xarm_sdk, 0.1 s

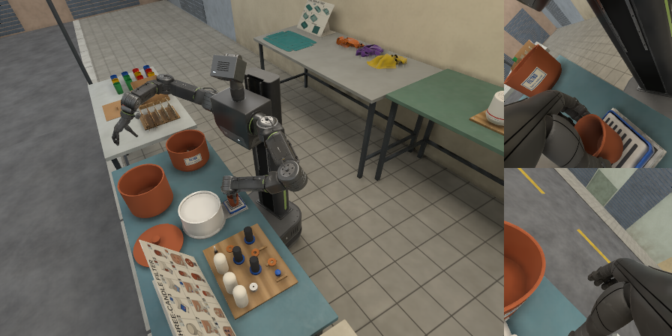R 523 -360 1032, -1 0 -100, 99 -17 -1, 81, tips 12 -11 103, 18 88 104, 3 90 105, -11 91 102, -23 86 87. L 296 160 795, 0 0 -100, 43 90 0, 57, tips 13 -5 105, 18 -75 105, 3 -75 105, -10 -69 102, -24 -72 92. Base. Camera 823 1033 1858, -46 -60 -66, -73 68 -11
right.set_servo_cartesian([522.7, -360.4, 1032.1, -179.7, 0.0, 80.2])
right.set_gripper_position(850)
right.move_thumb(12.4, -11.3, 102.9)
right.move_index(17.7, 88.4, 104.5)
right.move_middle(3.0, 90.0, 105.4)
right.move_ring(-10.9, 90.9, 102.1)
right.move_little(-23.1, 85.9, 86.8)
left.set_servo_cartesian([296.3, 159.5, 794.7, 179.8, -0.1, 154.8])
left.set_gripper_position(605)
left.move_thumb(12.8, -4.8, 104.6)
left.move_index(17.7, -74.7, 105.5)
left.move_middle(3.4, -74.8, 105.4)
left.move_ring(-10.4, -69.4, 102.3)
left.move_little(-23.5, -71.6, 92.2)
base.move(0.0, 0.0, 0.0)

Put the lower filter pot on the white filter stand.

right.set_servo_cartesian([525.4, -356.9, 1026.8, -180.6, 0.8, 85.5])
right.set_gripper_position(729)
right.move_thumb(12.4, 0.9, 105.0)
right.move_index(17.7, 78.2, 105.5)
right.move_middle(3.0, 79.3, 105.4)
right.move_ring(-10.8, 80.0, 102.1)
right.move_little(-23.1, 76.2, 91.4)
left.set_servo_cartesian([296.5, 158.5, 820.0, 179.8, -0.1, 154.8])
left.set_gripper_position(705)
left.move_thumb(12.8, 0.7, 104.5)
left.move_index(17.7, -78.8, 105.4)
left.move_middle(3.5, -78.2, 105.4)
left.move_ring(-10.4, -79.1, 102.2)
left.move_little(-23.4, -79.5, 90.1)
base.move(-0.1, 0.2, 0.0)
